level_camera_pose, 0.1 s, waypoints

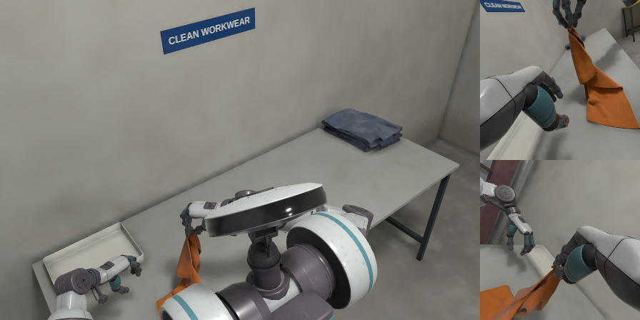R -220 1026 1014, -46 88 13, -85 -47 24, 2, tips 20 43 153, 31 62 155, 6 71 155. L -445 1177 918, 18 95 25, -42 30 -86, 46, tips 22 -25 153, 30 -91 154, 6 -92 154. Base. Camera 2176, -3 58 81, 100 4 0
R445757503454588513415453524002t500500500i500500500m500500500 L389794479518595525458530414046t500500500i500500500m500500500 B500500500

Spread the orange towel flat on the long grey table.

R445749508454588514416452525000t505532487i497479490m500489495 L390792478519593531461537415046t500500501
